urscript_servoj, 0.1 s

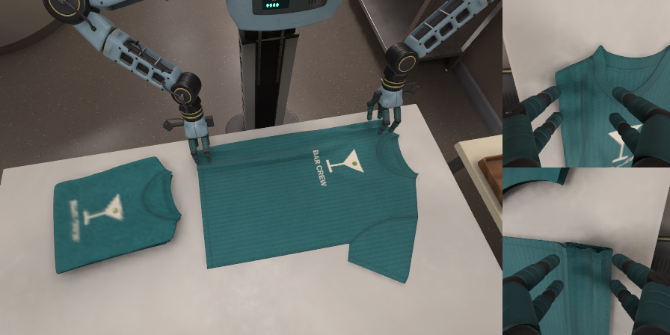R joints 67 88 -115 137 29 -53 -108, 322 -298 46, 34 0 -94, -94 0 -34, 61, tips 18 -39 131, 19 38 131, -19 38 131, -19 -38 131. L joints -57 110 5 137 -156 45 93, 323 296 46, 34 0 -94, 94 0 34, 60, tips 19 38 131, 19 -38 131, -19 -38 131, -19 38 131. Torso joints 756. Base. Camera 769 -214 852, -41 7 -91, 17 98 -1
servoj([1.1724, 1.5291, -2.0002, 2.3887, 0.5099, -0.9176, -1.8780]) # right
rq_move(116) # right
set_thumb([0.018, -0.039, 0.131]) # right
set_index([0.019, 0.038, 0.131]) # right
set_middle([-0.019, 0.038, 0.131]) # right
set_ring([-0.019, -0.038, 0.131]) # right
servoj([-0.9966, 1.9121, 0.0838, 2.3879, -2.7151, 0.7843, 1.6165]) # left
rq_move(117) # left
set_thumb([0.019, 0.038, 0.131]) # left
set_index([0.019, -0.038, 0.131]) # left
set_middle([-0.019, -0.038, 0.131]) # left
set_ring([-0.019, 0.038, 0.131]) # left
set_torso([0.756])
set_base([0.000, 0.000, 0.0000])

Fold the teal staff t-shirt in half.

servoj([1.2393, 1.5582, -1.9323, 2.4210, 0.7385, -1.0062, -2.0186]) # right
rq_move(109) # right
set_thumb([0.018, -0.040, 0.131]) # right
set_index([0.019, 0.040, 0.131]) # right
set_middle([-0.019, 0.040, 0.131]) # right
set_ring([-0.019, -0.040, 0.131]) # right
servoj([-0.7939, 2.0200, -0.0105, 2.4197, -2.4558, 0.7428, 1.5263]) # left
rq_move(110) # left
set_thumb([0.019, 0.040, 0.131]) # left
set_index([0.019, -0.040, 0.131]) # left
set_middle([-0.019, -0.040, 0.131]) # left
set_ring([-0.019, 0.040, 0.131]) # left
set_torso([0.757])
set_base([0.000, 0.000, -0.0001])
